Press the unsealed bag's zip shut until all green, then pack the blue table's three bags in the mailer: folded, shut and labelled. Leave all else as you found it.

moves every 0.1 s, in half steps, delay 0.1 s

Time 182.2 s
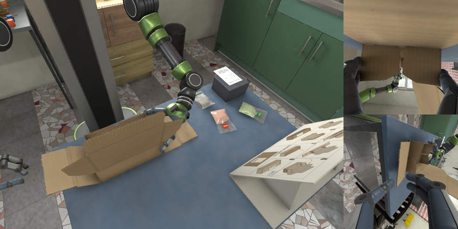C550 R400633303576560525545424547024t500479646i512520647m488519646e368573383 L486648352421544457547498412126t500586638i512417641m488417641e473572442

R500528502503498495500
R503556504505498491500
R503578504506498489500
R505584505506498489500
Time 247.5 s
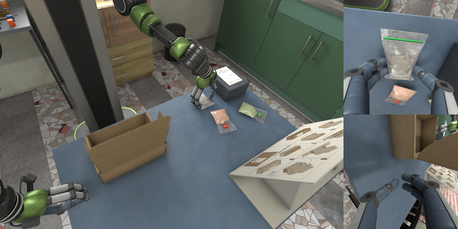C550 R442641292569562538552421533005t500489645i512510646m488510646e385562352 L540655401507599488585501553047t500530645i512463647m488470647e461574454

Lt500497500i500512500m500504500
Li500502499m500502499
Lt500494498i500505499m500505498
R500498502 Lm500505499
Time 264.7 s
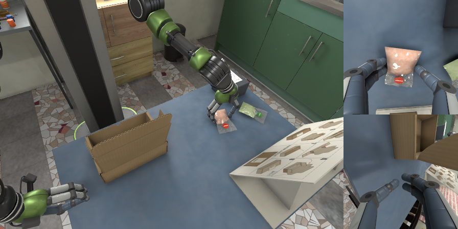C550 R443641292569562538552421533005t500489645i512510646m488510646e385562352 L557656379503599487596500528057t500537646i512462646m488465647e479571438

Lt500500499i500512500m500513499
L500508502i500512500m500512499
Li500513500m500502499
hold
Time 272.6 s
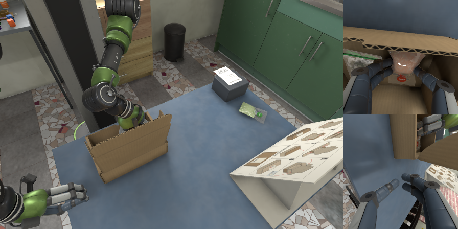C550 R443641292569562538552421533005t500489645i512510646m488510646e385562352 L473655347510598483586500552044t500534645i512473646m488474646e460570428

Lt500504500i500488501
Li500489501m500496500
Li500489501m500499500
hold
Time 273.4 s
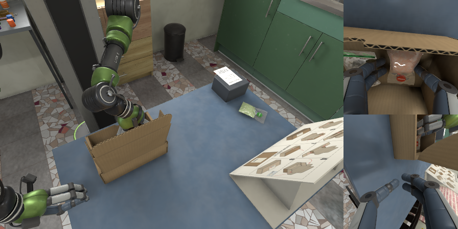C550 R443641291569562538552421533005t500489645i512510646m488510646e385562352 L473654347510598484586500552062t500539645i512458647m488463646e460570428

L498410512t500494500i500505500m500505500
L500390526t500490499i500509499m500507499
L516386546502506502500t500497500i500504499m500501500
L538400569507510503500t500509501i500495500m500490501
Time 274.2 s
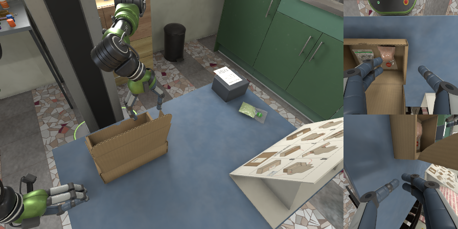C550 R443641291569562538552421533005t500489645i512510646m488510646e385562352 L485628364506599487590500543078t500548646i512452647m488453647e462574448

L651502583509490503500t500502500
L661510567506478501500
L667514558504470501500
L671516553504466501500
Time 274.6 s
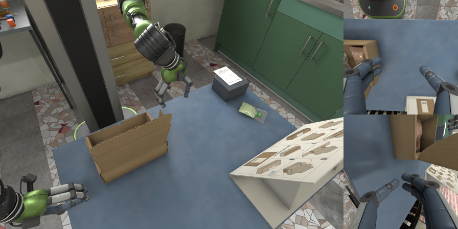C550 R443641292569562538552421533005t500489645i512510646m488510646e385562352 L510628377503600492588501548082t500550646i512451647m488452647e462574455

L673516553504464499500
L673516553504464499500
L671516553504464499500
L671516553504466499500
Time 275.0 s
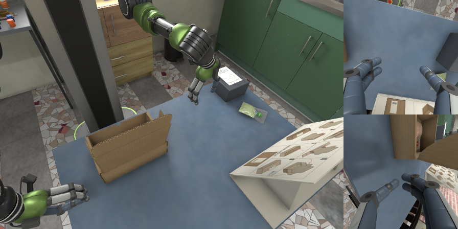C550 R443641291569562538552422533005t500489645i512510646m488510646e385562352 L538631386503600495576501565082t500550646i512451647m488452647e467573447

L673516553504466499500
L666514552502466500500
L645512545502470500500
L613508534502476500500
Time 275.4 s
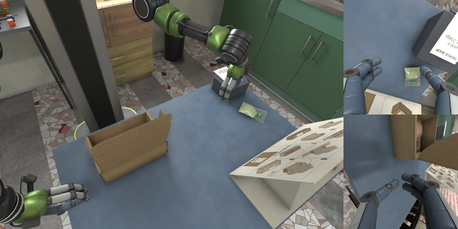C550 R443641292569562538552422533005t500489645i512510646m488510646e385562352 L566634395503600497562501578082t500550646i512451647m488452647e483570437

L568504521
L532500511
hold
hold
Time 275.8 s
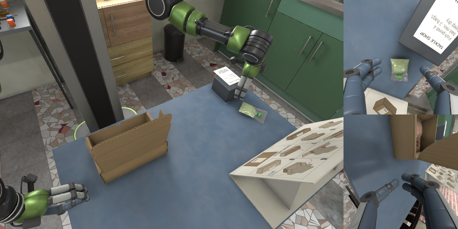C550 R443641292569562538552422533005t500489645i512510646m488510646e385562352 L578635398503600498556500583082t500550646i512451647m488452647e495566432

hold
hold
hold
L522524484495494493500
L544548469489488484500
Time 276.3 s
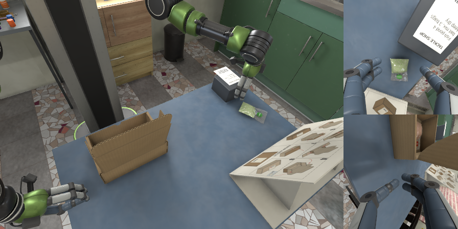C550 R443641292569562538552422533005t500489645i512510646m488510646e385562352 L578635398503600498556500583082t500550646i512451647m488452647e495566432

L552566459487484480500
L547570464489486482500
L529568477
L513564490t500497500i500504500m500503500
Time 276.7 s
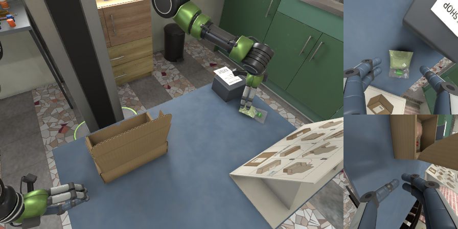C550 R443641292569562538552422533005t500489645i512510646m488510646e385562352 L586644393512599493550500587082t500550646i512451647m488452647e502561427

L500556500t500489500i500512500m500511500
L496546503
L496528503t500489500i500512500m500511500
Lt500488500i500512500m500512500
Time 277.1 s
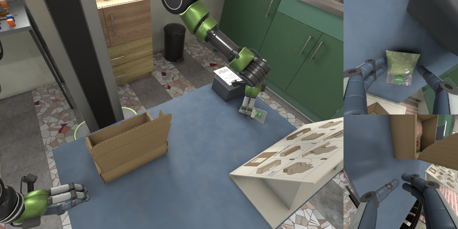C550 R443641292569562538552422533005t500489645i512510646m488510646e385562352 L588655391515599492548500588066t500542646i512460647m488460647e509555422

Lt500488499i500512500m500512499
Lt500487499i500512500m500513499
Lt500500499i500512500m500513499
L499506506i500512500m500501499
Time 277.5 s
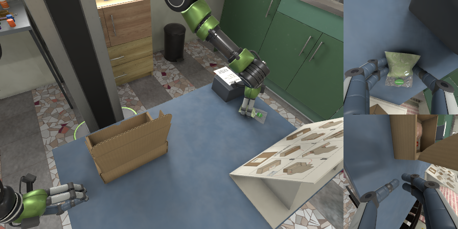C550 R442641292569562538552421533005t500489645i512510646m488510646e385562352 L588655391514599491549501587050t500533646i512464646m488468647e511554421

L499506508502500498500i500512500
L497506509i500512500
Lt500499500i500512500
hold
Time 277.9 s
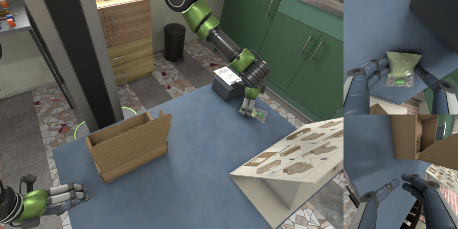C550 R442641292569562538552421533005t500489645i512510646m488510646e385562352 L588655390514598490549501587052t500537645i512467647m488469647e511554421

Li500513500
Lt500499500
Li500513499
L497508509i500514499
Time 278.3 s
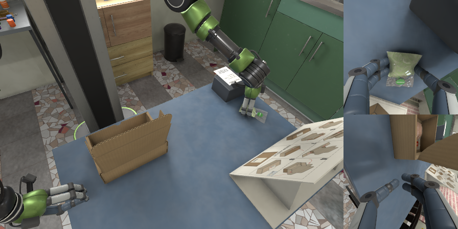C550 R442641292569562538552421533005t500489645i512510646m488510646e385562352 L588655390515598490549501587052t500537646i512468647m488469646e510554421

Li500503499
Lt500495499i500505498m500503499
Lt500493499i500506499m500504500
Lt500494499
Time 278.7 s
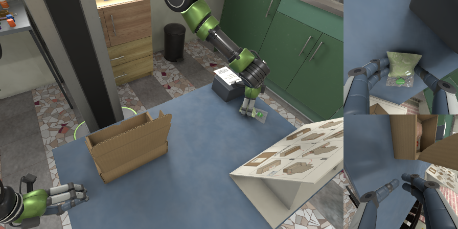C550 R442641292569562538552421533005t500489645i512510646m488510646e385562352 L588655390515598490549501587052t500537646i512467646m488469646e510554421

Lm500504500
hold
hold
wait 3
Li500508499
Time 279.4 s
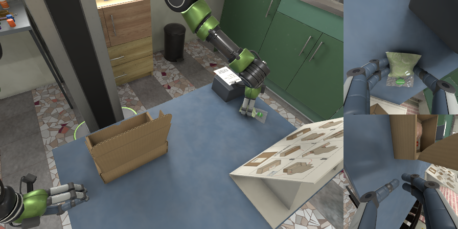C550 R443641292569562538552421533005t500489645i512510646m488510646e385562352 L588656390515598491549501587049t500534645i512467646m488470647e510554421

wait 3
L497500507
L497476507i500507500
L497448507
L497420505t500495499i500506500m500504499
L494412503
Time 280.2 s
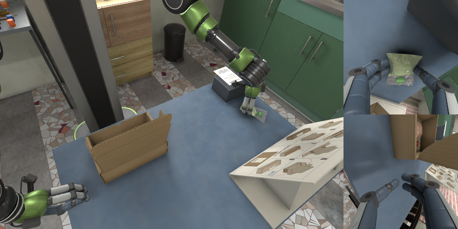C550 R443641292569562538552422533005t500489645i512510646m488510646e385562352 L588653391515599491548500588047t500534645i512471646m488470647e507557423

L494434503m500504499
hold
Lt500495500
Li500504500m500504500
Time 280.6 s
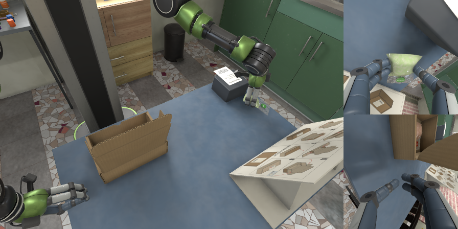C550 R443641292569562538552421533005t500489645i512510646m488510646e385562352 L587641391515598492549500587044t500533645i512473646m488471646e502561427

hold
Lt500495499i500504499m500505499
Li500504499m500505499
Li500504499
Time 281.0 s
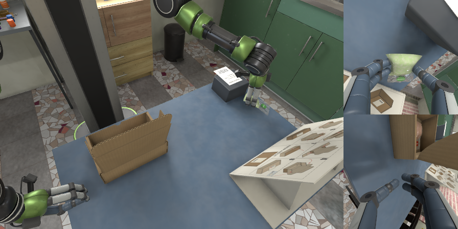C550 R443641292569562538552422533005t500489645i512510646m488510646e385562352 L588642391515598492549500587043t500532645i512474647m488472647e502561427

Lt500495499
hold
hold
hold
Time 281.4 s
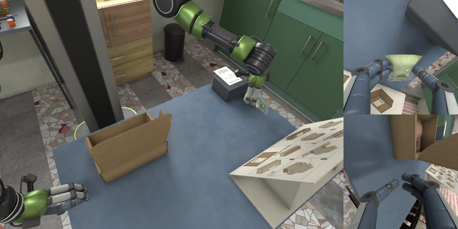C550 R443641292569562538552422533005t500489645i512510646m488510646e385562352 L588641391515598492549500587042t500532645i512474646m488472646e502561427

hold
hold
hold
hold
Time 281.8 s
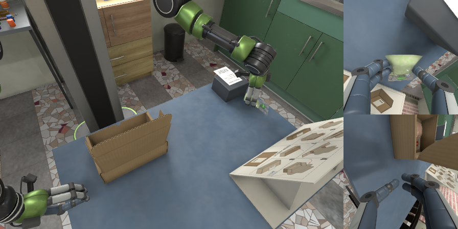C550 R443641292569562538552422533005t500489645i512510646m488510646e385562352 L588641391515598492549500587041t500532645i512474646m488472646e502561427

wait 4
L492470503
L483446509
L454438526
L422450543
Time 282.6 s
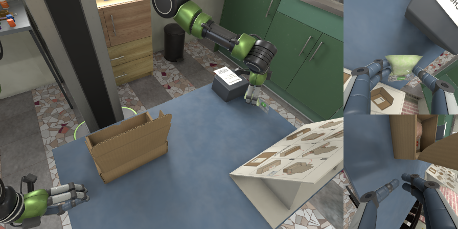C550 R443641292569562538552422533005t500489645i512510646m488510646e385562352 L587638392515598492549500587041t500532645i512474646m488472646e500562428

L394464558
L381472564
L374476563
L371478553500502500500
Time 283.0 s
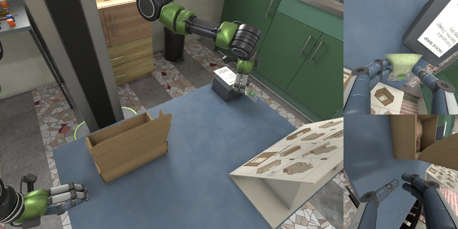C550 R443641292569562538552422533005t500489645i512510646m488510646e385562352 L572631399516598491549500587041t500532645i512474646m488472646e484570438

L367482530500508500500
L363486502500516500500
L360492472500524500500
L356496448500528500500
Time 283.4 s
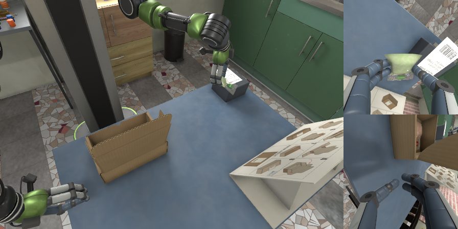C550 R443641292569562538552422533005t500489645i512510646m488510646e385562352 L550627405516598491552500585041t500532645i512474646m488472646e466574451

L354500435498532500500
L351500429498532502500
L351500429498534502500
L350500427498534502500
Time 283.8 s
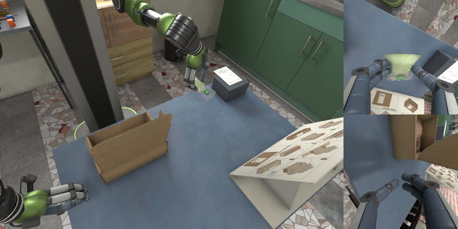C550 R443641292569562538552421533005t500489645i512510646m488510646e385562352 L526627395515598488566499575041t500532645i512475646m488472646e458573460

L352500427498534500500
L352502425498532500500
L356502422498528500500
L359504419498524502500
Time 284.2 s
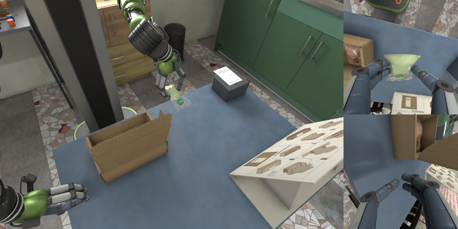C550 R443641292569562538552422533005t500489645i512510646m488510646e385562352 L501627383513598485579499561041t500532645i512475646m488472646e460573464

L367504416498516502500
L372506413498510502500
L380508410
L388512409
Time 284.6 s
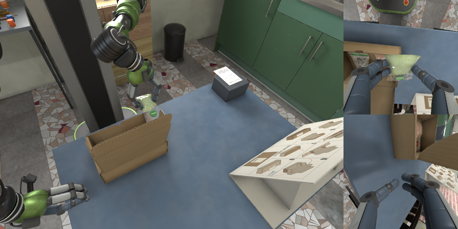C550 R443641292569562538552422533005t500489645i512510646m488510646e385562352 L479628369511598484585499553041t500532645i512475646m488472646e463574456

L415518411
L443528414
L477540423
L499550433
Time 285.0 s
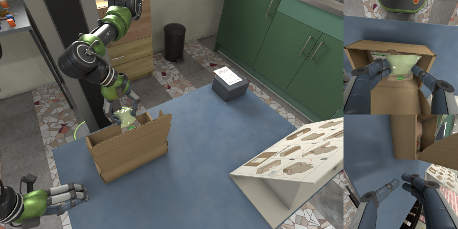C550 R443641291569562538552421533005t500489645i512510646m488510646e385562352 L463631354511598484586499552041t500532645i512475646m488472646e459573439

L509558454
L510564474
L506568489
L504566497
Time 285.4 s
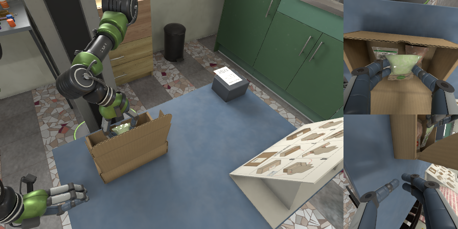C550 R443641291569562538552421533005t500489645i512510646m488510646e385562352 L463641344510598484585500552041t500532645i512475646m488472646e458570428

L502546500
L500524502
hold
Li500504499
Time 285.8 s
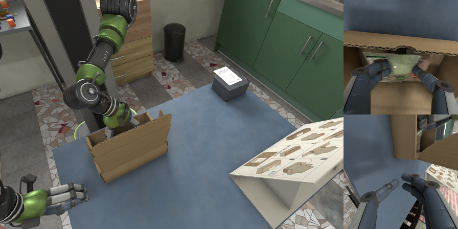C550 R442641292569562538552421533005t500489645i512510646m488510646e385562352 L464649344510598483585500552041t500532645i512475646m488472646e457569425

L500500502
hold
hold
hold
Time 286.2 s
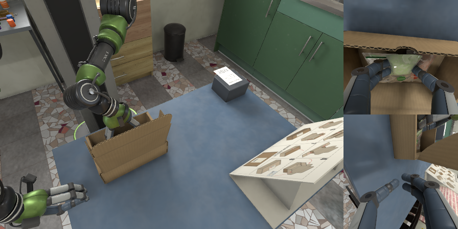C550 R443641292569562538552421533005t500489645i512510646m488510646e385562352 L464650344510598483586500552041t500531645i512475646m488473646e457569425

hold
hold
hold
hold
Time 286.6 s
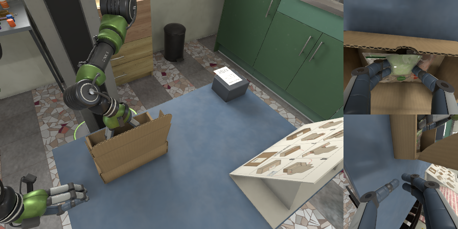C550 R443641291569562538552421533005t500489645i512510646m488510646e385562352 L464650344510598483585500552041t500531645i512475646m488473646e457569425

hold
hold
hold
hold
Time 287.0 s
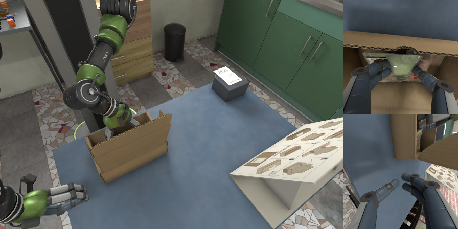C550 R443641291569562538552421533005t500489645i512510646m488510646e385562352 L464650344510598483585500552041t500531645i512475646m488473646e457569425

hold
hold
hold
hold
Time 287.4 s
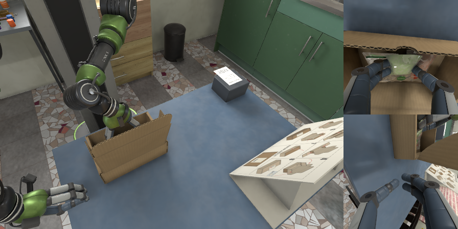C550 R443641291569562538552421533005t500489645i512510646m488510646e385562352 L464650344510598483585500552041t500531645i512475646m488473646e457569425

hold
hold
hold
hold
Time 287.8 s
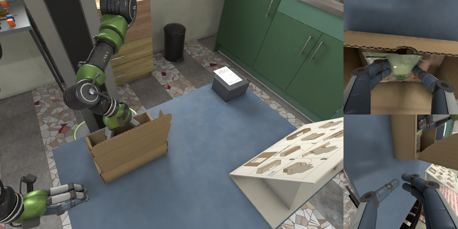C550 R443641291569562538552421533005t500489645i512510646m488510646e385562352 L464650344510598483585500552041t500531645i512475646m488473646e457569425

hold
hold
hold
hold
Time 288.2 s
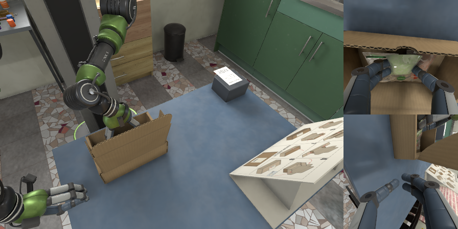C550 R443641291569562538552421533005t500489645i512510646m488510646e385562352 L464650344510598483585500552041t500531645i512475646m488473646e457569425

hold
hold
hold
L500502502i500503500
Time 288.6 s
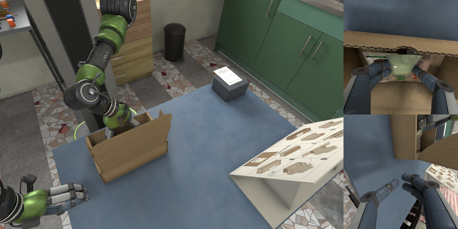C550 R443641291569562538552421533005t500489645i512510646m488510646e385562352 L464650344510598483585500552041t500531645i512475646m488473646e457569425

L500504502t500499500i500498500m500499500
L500506502t500504500i500492500m500494500
L500502502t500507501i500489500m500491500
L500482502i500490500m500492500
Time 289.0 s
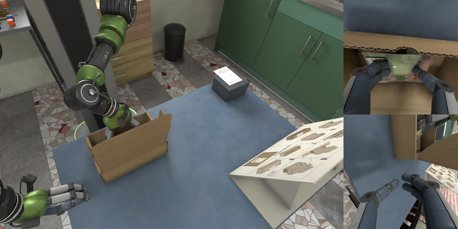C550 R443641291569562538552421533005t500489645i512510646m488510646e385562352 L464650344510598483585500552045t500533645i512471647m488470646e457569425

L501454504t500505501m500494500
L499424506t500504500i500498500m500498500
L498402511500502500500t500501500
L496382511499512496500t500499500
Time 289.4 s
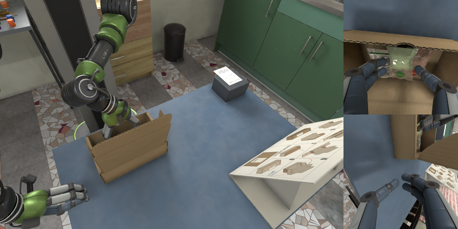C550 R443641291569562538552421533005t500489645i512510646m488510646e385562352 L464644344510598483585500552060t500539646i512462647m488463646e458570427

L495368509498524490500
L500362502497546482500
L507362491496564474500
L513364482495578468500
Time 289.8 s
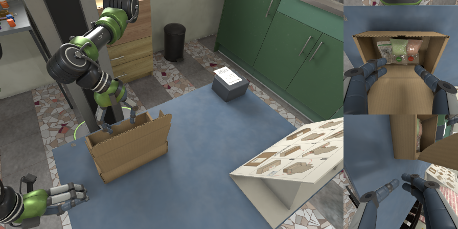C550 R443641292569562538552421533005t500489645i512510646m488510646e385562352 L463624345512597481591497541059t500538646i512463647m488463646e458571433

L518368473494584464500
L526378463496582462500
L532388450500580462500
L542402434501574459500
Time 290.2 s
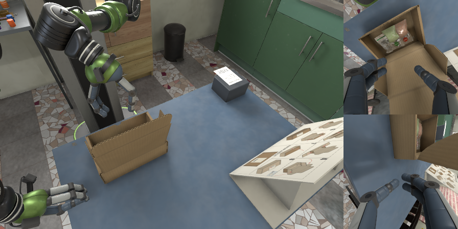C550 R443641292569562538552421533005t500489645i512510646m488510646e385562352 L466602340518594471598480497059t500538646i512463647m488463646e459573438

L548412423503570459500
L554418418505568459500
L555420416506566461500
L555424414506564463500
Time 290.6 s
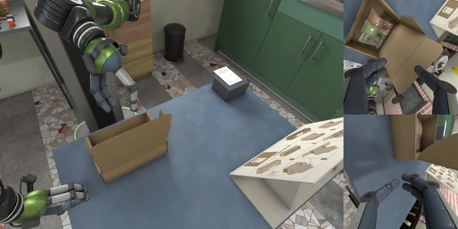C550 R443641291569562538552421533005t500489645i512510646m488510646e385562352 L473586328526590464581460457059t500538646i512463647m488463646e459572435

L557434412505556467500
L560458405504542477500
L560480405502524488500
L545496430
